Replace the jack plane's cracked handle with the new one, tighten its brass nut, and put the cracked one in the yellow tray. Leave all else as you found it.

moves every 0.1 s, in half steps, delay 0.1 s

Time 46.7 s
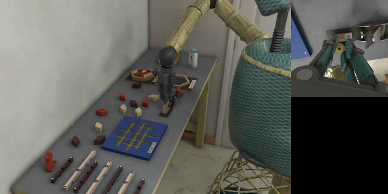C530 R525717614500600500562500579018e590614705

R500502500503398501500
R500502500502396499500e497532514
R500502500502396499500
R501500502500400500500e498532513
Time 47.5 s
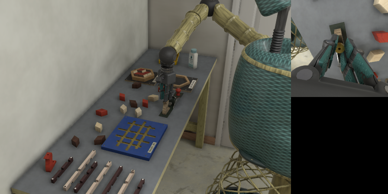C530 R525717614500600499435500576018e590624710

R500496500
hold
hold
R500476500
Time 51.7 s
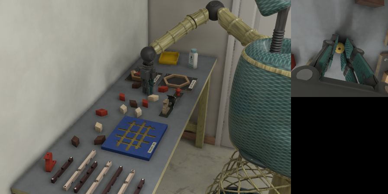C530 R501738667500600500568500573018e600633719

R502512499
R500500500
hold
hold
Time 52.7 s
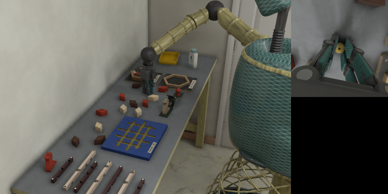C530 R502738667500600500568500573019e600633719

R499454498
R501428497e515472498
R502410496500502500500e521462497
R506404487499508498500e521452492
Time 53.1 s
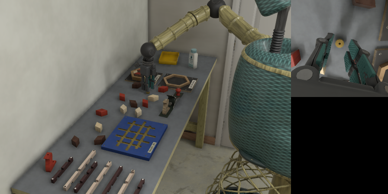C530 R502726667500600500568500573036e603626719

R511406475499516498500e516450488
R516428460502524499500e510454485
R521454450502532499500
R523480445499536498500
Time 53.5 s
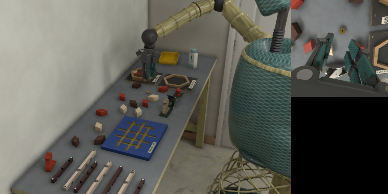C530 R504710662500600500576500565036e606618717

R523494445498536501500
R524500446500536500500e493478484
R524498446499536498500e490480483
R523500445499534498500e489476481
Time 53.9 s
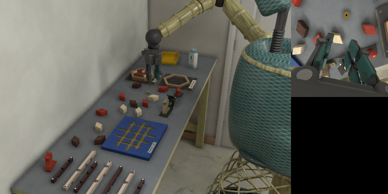C530 R509707650500600500591500542036e605611712

R523500445500534500500e488474479
R523500445500536500500
R524502446498536501500
R522500447498536501500
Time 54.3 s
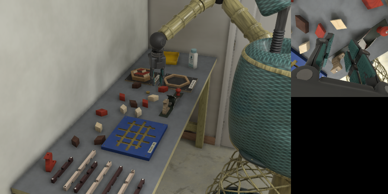C530 R514707638500600501599500516036e602605708

R524500446499536498500
R525500444499534498500e483476471
R523500445500534500500e484476472
R522500447500534500500
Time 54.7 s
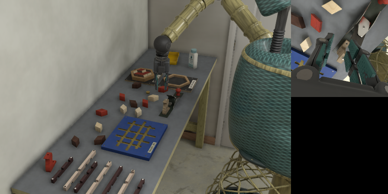C530 R520707625500600500599500485036e598597699

R521500450500532500500
R518500459497526499500
R511500472497518499500
R506500487500510500500
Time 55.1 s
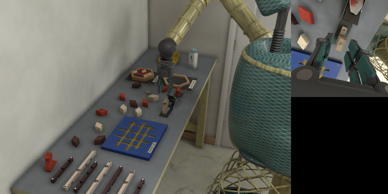C530 R524707616500600500594500465036e596592694

R503500493500506500500
R501500495
hold
hold
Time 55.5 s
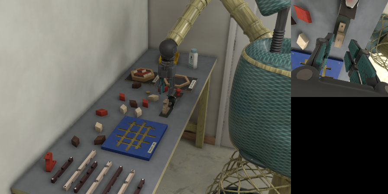C530 R525707614500600500592500460036e595590692

hold
R500520500500498500500e490514503
R500544500e479522503
R498560501500498500500e471526498
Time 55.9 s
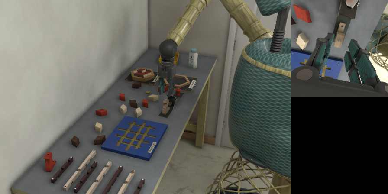C530 R525709614500600500592500460036e594591692

R497562499e467526496
R500552500e473522497
R500538500e482514497
R500520500
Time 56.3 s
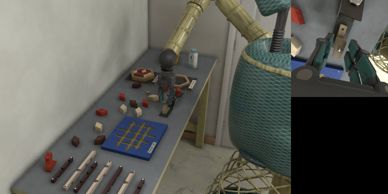C530 R525722614500600500592500461036e588597692

hold
R500498500
R502500499500500500464
R500500500
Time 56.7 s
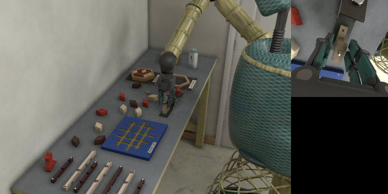C530 R525724614500600500592500461036e587598692

hold
hold
hold
hold
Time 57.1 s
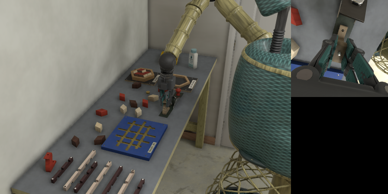C530 R525724614500600500592500461019e587598692

R500478500
R500456500
R502442499e528478504
R501438497e529480506
